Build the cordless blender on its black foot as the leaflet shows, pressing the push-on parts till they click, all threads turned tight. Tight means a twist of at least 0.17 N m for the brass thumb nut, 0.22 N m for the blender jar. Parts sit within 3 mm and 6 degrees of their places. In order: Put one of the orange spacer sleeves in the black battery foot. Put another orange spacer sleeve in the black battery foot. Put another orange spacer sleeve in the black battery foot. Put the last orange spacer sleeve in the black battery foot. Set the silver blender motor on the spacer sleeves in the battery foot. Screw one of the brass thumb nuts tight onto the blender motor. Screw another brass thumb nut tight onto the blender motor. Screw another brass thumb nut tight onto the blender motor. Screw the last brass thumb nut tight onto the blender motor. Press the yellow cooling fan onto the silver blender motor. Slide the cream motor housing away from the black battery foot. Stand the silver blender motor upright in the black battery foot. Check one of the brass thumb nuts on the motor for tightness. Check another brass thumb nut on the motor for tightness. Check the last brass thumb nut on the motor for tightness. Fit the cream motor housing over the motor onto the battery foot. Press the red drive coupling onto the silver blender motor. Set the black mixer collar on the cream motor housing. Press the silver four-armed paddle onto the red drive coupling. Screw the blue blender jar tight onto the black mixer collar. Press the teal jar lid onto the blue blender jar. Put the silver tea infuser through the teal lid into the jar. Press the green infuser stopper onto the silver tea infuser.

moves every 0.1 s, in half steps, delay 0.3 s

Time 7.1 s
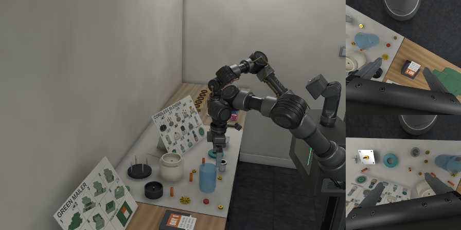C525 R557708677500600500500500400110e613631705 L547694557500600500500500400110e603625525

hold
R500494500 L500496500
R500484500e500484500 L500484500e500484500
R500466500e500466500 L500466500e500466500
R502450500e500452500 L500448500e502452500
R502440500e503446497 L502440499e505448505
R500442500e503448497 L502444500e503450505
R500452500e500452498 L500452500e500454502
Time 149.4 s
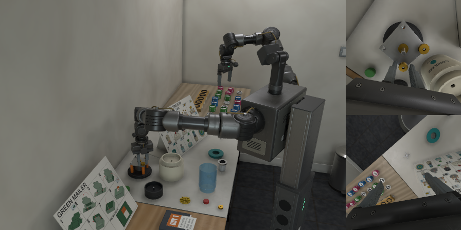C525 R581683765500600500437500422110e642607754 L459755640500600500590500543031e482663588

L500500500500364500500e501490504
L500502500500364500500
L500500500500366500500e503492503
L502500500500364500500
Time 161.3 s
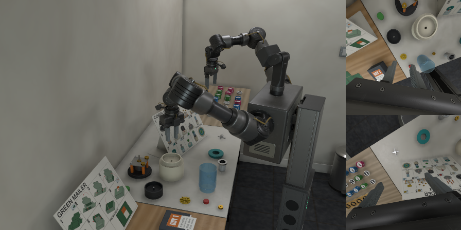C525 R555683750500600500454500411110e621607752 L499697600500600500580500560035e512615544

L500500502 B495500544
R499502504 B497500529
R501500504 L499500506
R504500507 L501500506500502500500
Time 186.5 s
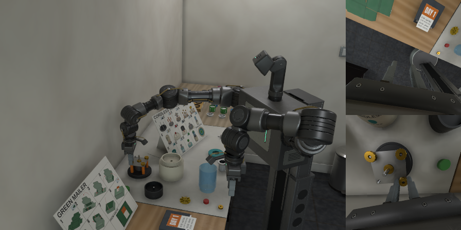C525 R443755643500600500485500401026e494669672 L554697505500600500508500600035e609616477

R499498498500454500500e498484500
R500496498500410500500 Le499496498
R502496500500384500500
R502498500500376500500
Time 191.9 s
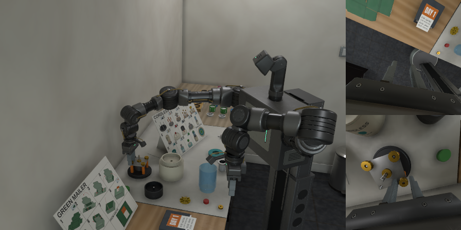C525 R443755643500600500478500402031e494670672 L554697505500600500508500600035e609615477

R500500500500376500500
R500500500500376500500
R500500500500374500500
R500500500500376500500e498490501
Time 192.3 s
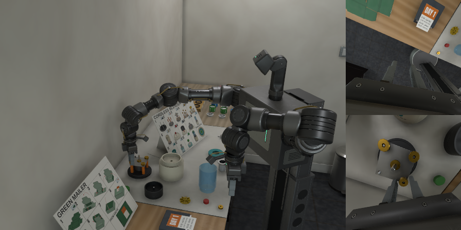C525 R443755643500600500545500411031e494666672 L554697505500600500508500600035e609615477

R502500500500378500500
R500500500500376500500e500500500
R500498500500374500500e500500500
R500500500500376500500e500504502
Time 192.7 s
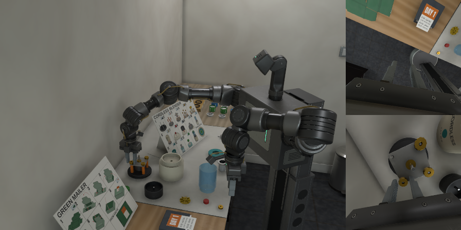C525 R443755643500600500596500471031e494663671 L554697505500600500508500600035e609615477

R500500500500374500500
R500500500500374500500e500504498
R500498500500374500500
R502500500500384500469e499506506
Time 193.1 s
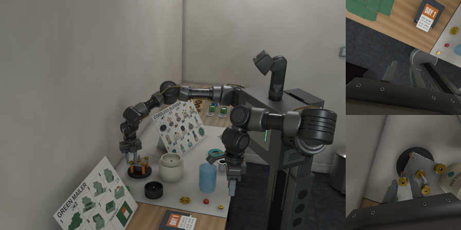C525 R443755643500600500587500550031e494663671 L554697505500600500508500600035e609615477

R500500500500420500500
hold
hold
R500500500500500500500
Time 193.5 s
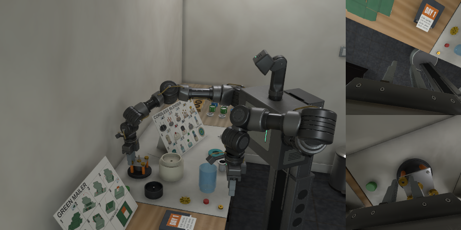C525 R443755643500600500525500597031e494663671 L554697505500600500508500600035e609615477

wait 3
R500500500500546500500
R500502500500592500500
R500502500500622500500
R500502500500624500500
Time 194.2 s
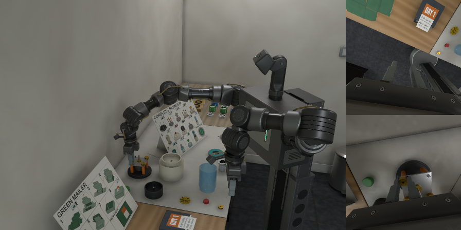C525 R443755643500600500518500598020e494664671 L554697505500600500508500600035e609615477

R500502502500624500500e500516502
R500502502500624500500e498506501
R501502502500624500500e499502504
R501502502500624500500e499500504
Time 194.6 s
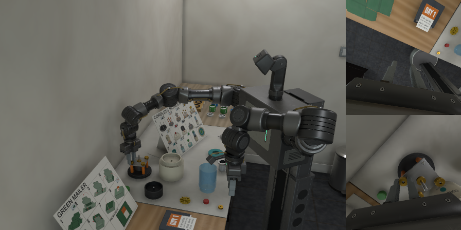C525 R443755643500600500575500566020e494667671 L554697505500600500508500600035e609615477

R501502502500626500500e499502504
R501502502500624500500e501500502
R502502500500626500500
R502502500500624500500e500502502
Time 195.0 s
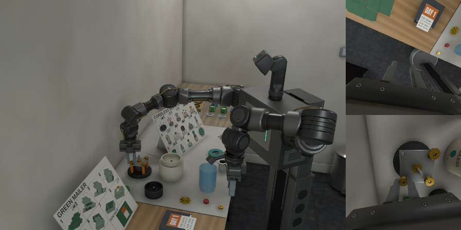C525 R443755643500600500598500480020e494668672 L554697505500600500508500600035e609615477

R502502500500624500500e498498501
R502502500500624500500e498496501
R504502501500624500500e501502504
R504502501500616500511
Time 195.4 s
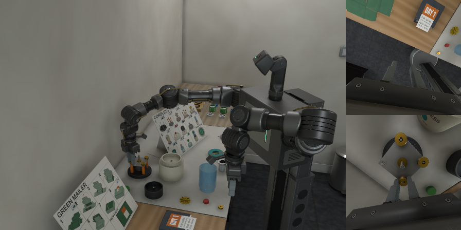C525 R443755643500600500561500421020e494669672 L554697505500600500508500600035e609615477

R504502501500580500500
hold
R502502500500508500500
R500498500500492500500
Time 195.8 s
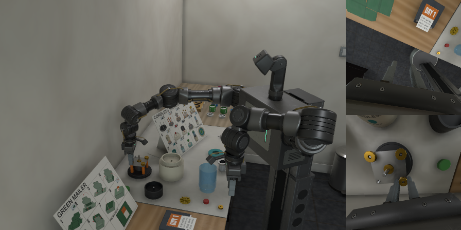C525 R443755643500600500485500401020e494668672 L554697505500600500508500600035e609615477

R498498500500454500500
R498496500500412500500
R500498500500384500500e502476499
R502500500500376500500
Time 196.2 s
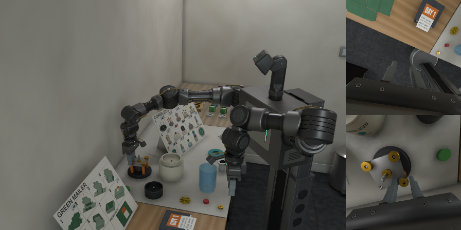C525 R443755643500600500473500404031e494669672 L554697505500600500508500600035e609615477

R502500500500374500500
R500498500500376500500
R500498500500376500500
R500500500500376500500e500496500
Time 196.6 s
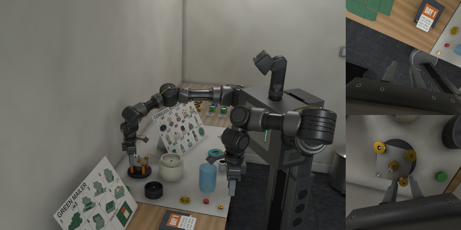C525 R443755643500600500535500406031e494666672 L554697505500600500508500600035e609615477

R500500498500376500500
R500500500500378500500e500506500
R500500500500376500500
R500500500500376500500e500500498
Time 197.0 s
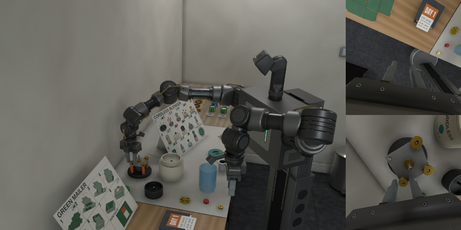C525 R443755643500600500593500463031e494663672 L554697505500600500508500600035e609615477

R500500500500374500500e501498496
R500498500500374500500e500506500
R502500500500376500500
R500500500500382500469e500502498
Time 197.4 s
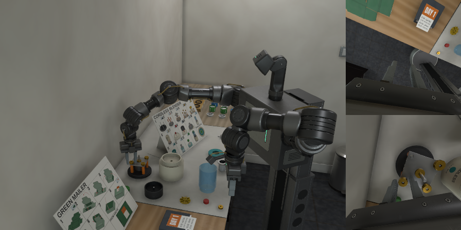C525 R443755643500600500591500541031e494663671 L554697505500600500508500600035e609615477

R500500500500420500500
hold
hold
hold
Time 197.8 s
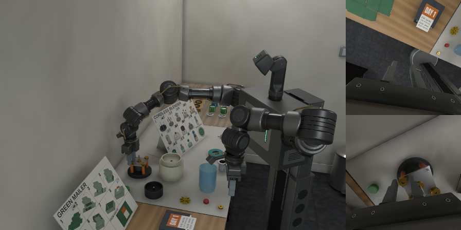C525 R443755643500600500533500595031e494663671 L554697505500600500508500600035e609615477

hold
R500500500500546500500
R500502500500590500500
R500502500500622500500
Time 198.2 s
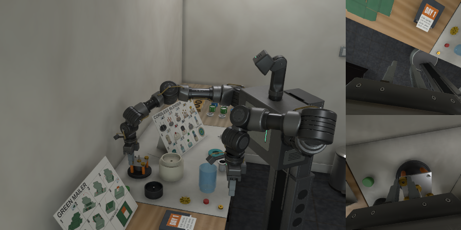C525 R443755643500600500518500598020e494663671 L554697505500600500508500600035e609615477

R500502500500624500500
R500502500500624500500e500518502
R502502500500624500500e499506504
R501502502500624500500
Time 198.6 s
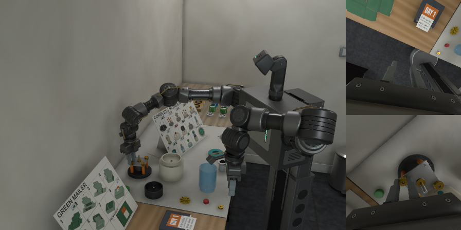C525 R443755643500600500568500573020e494666671 L554697505500600500508500600035e609615477

R501502502500624500500e501502504
R501502502500624500500e501498502
R502502500500624500500
R502502500500624500500e500502502
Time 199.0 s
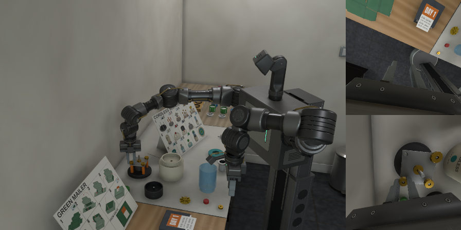C525 R443755643500600500600500501020e494668672 L554697505500600500508500600035e609615477

R502502500500624500500e500500502
R502502500500624500500e500496502
R502502500500624500500
R502502500500624500500e498510501
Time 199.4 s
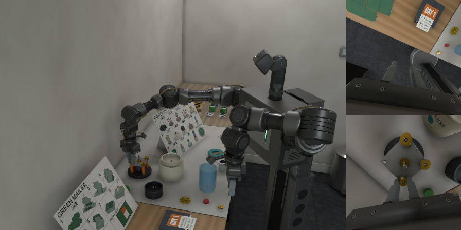C525 R443755643500600500569500427020e494669672 L554697505500600500508500600035e609615477

R502502500500616500511
R502502500500578500500
R502502500500538500500
hold
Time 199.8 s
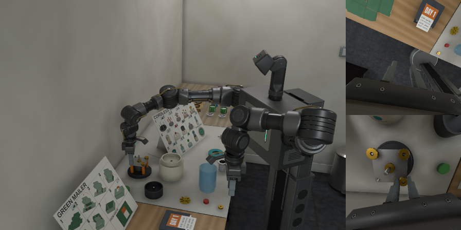C525 R443755643500600500494500400020e494669672 L554697505500600500508500600035e609615477

R502500500500492500500
R500498500500452500500
R500496500500408500500
R500496500500380500500e500472498
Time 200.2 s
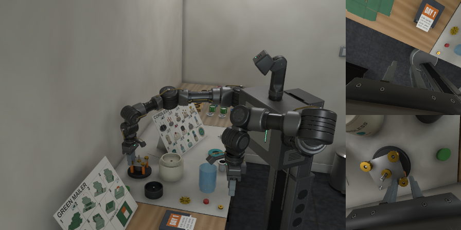C525 R443756643500600500469500405031e494671672 L554697505500600500508500600035e609615477

R500498500500372500500
R500500500500372500500
R500502500500372500500
R500500500500372500500
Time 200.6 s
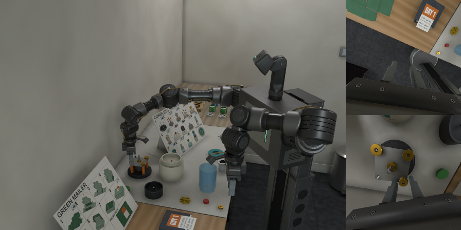C525 R443755643500600500528500404031e494668672 L554697505500600500508500600035e609615477

R500498500500378500469e500488498
R502498500500418500500
R500500500500462500500
hold
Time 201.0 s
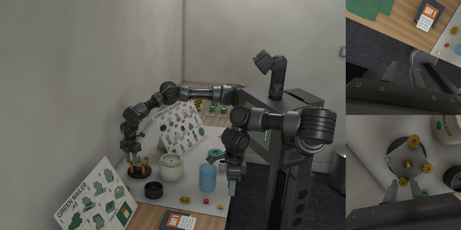C525 R443755643500600500590500456031e494664671 L554697505500600500508500600035e608615477

hold
hold
R500500500500508500500
R500506500500542500500
R500510500500578500500
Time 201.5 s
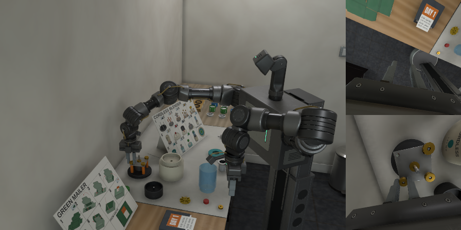C525 R443755643500600500598500482020e494663671 L554697505500600500508500600035e609615477

R500516500500582500500
R500516500500564500500
R500514500500546500500
R502514500500542498500
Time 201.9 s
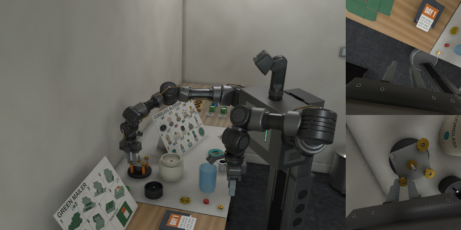C525 R443755643500600500591500459020e494665671 L555697505500600500508500600035e609615477

R502516500500532498500
R502516500500524498500
R498502500500494500500
hold
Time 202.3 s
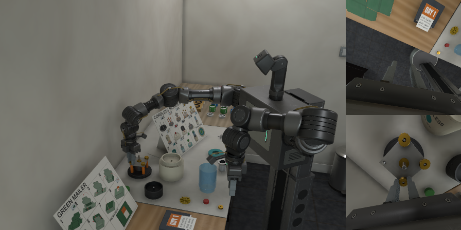C525 R443755643499600500571500430020e494667672 L555697505500600500508500600035e609615477

hold
hold
hold
R498502500500500500515
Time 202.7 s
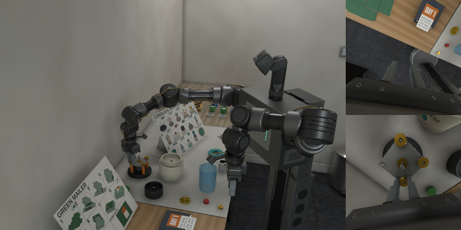C525 R443755643500600500569500428020e494667672 L555697505500600500508500600035e609615477

hold
hold
hold
hold
hold
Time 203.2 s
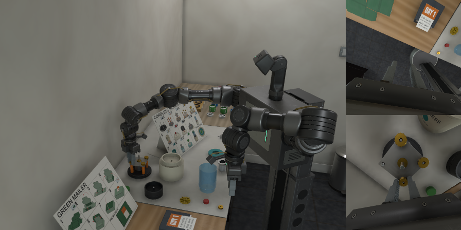C525 R443755643500600500569500428030e494667671 L555697505500600500508500600035e609615477

hold
R507476496500494500500
R517454488500488500500
R541448465500476500500e503450523
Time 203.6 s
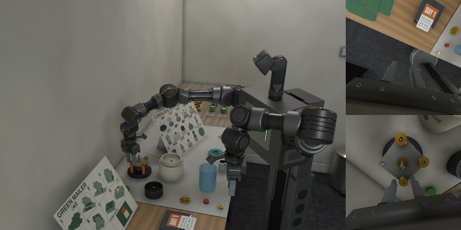C525 R443756643500600500569500428035e494668671 L554697505500600500508500600035e609615477

R568466446500466500509e504452517
R589484427500458500500e504462509
R600496419500454498500
R600500417500454498500
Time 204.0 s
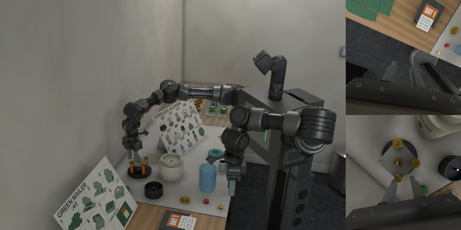C525 R448749639499600500577500436035e494662674 L554697505500600500508500600035e609615477

R602502417500452498500
R602502417500452500500
R602502417498452500500e502494449
R604504418499452498500e504494441
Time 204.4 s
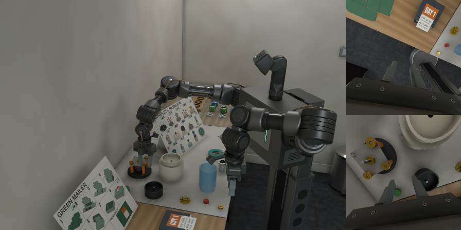C525 R466747624500600500592501461044e495657674 L554697505500600500508500600035e609615477

R605506422500452498500e505496437
R610510427500452498500e508498432
R610512434500454500500 L500500500
R615516439500452500500
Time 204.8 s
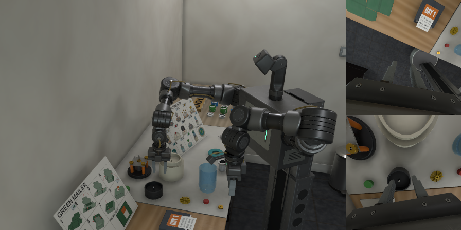C525 R486748608500600500600500492044e495656665 L554697505500600500508500600035e608615477

R617518441498452500500
R618522446499452498500
R619524450500454498500
R618524452500452500500
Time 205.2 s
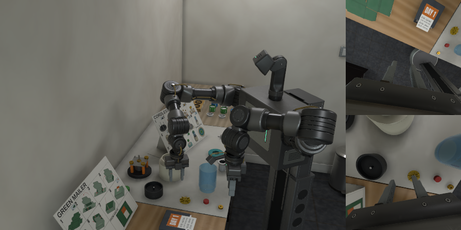C525 R510751594499600500596501528044e498657648 L554697505500600500508500600035e609615477

R618524452500452500500
R618524452500452500500e546514402
R616524454500454498500
R605530457500458498500
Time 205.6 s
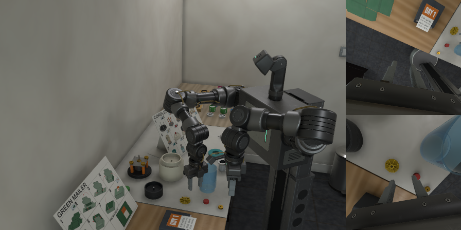C525 R530755586500600500585500553044e501660636 L554697505500600500508500600035e609615477

R587534463500464498500
R557536475498478500500
R534536486498490500500
R515528495
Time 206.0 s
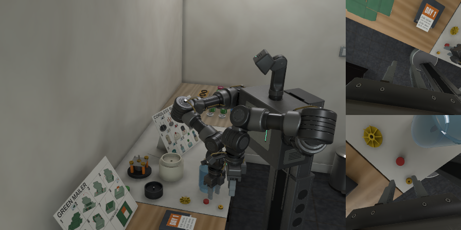C525 R551760577500600501566499575044e511664617 L555697505500600500508500600035e608615477

R506516499
hold
hold
hold
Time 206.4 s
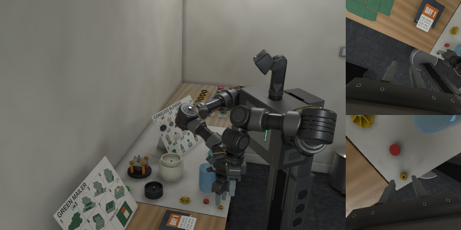C525 R557767575500600500560500580044e516670610 L554697505500600500508500600035e608615477

R500518502
R500536502
R500544502
R500534500
R502520500
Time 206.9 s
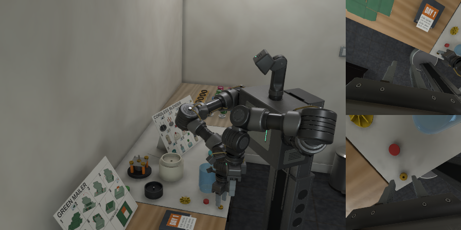C525 R557767575500600500560500580044e516671610 L554697505500600500508500600035e608615477

R500508500
hold
R500500500500500500460
R500500500500500500460
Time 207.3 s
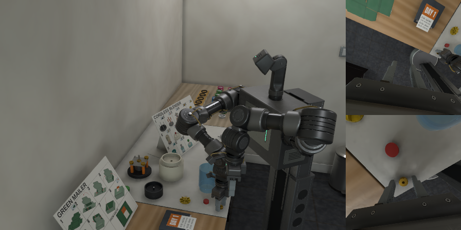C525 R558774575500600500560500580044e517676610 L554697505500600500508500600035e608615477

R500500500500500500460
R500500502500500500470
hold
hold
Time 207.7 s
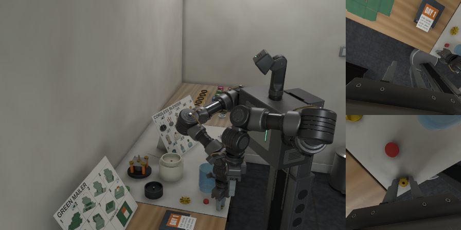C525 R557775575500600500560500580024e517677610 L554697505500600500508500600035e608615477

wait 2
R495472503
R486446509
R458428523500502500500e469434536 Le502500500
R431430539502504500500
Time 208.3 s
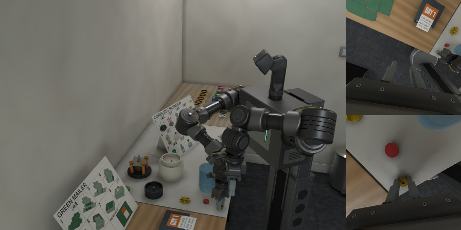C525 R557775575500600500560500580022e517677610 L554697505500600500508500600035e608615477

R405434552
R395440559500504500500
R391444562500504500500
R391444562500504500500
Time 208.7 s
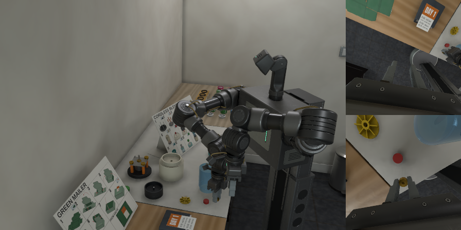C525 R551763579500600500561500579022e512666616 L555697505500600500508500600035e609615477

R391444562500504500500
R391444562500504500500e477448604
R393446563500504500500
R390448564502504500500
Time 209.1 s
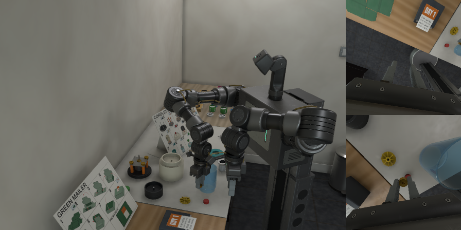C525 R530752590500600500563500578022e502656636 L554697505500600500508500600035e609615477

R391452571502504500500
R392460575502504500500
R397470580500504502500
R397480587500504502500e503484581
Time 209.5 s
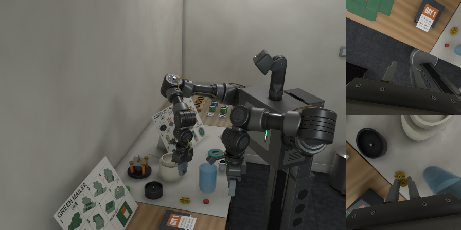C525 R509742602500600500565500576022e498647656 L554697505500600500508500600035e609615477

R400488593500504500500
R401494596500504500500
R403498598500504500500
R403500598501504502500
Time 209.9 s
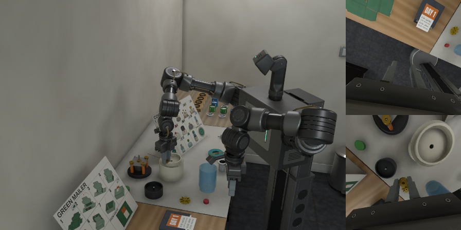C525 R489735617500600500567500574022e497644673 L554697505500600500508500600035e609615477

R405500597501504502500
R405504595500504502500e504504528
R408516593500504500500
R413532588502504500500
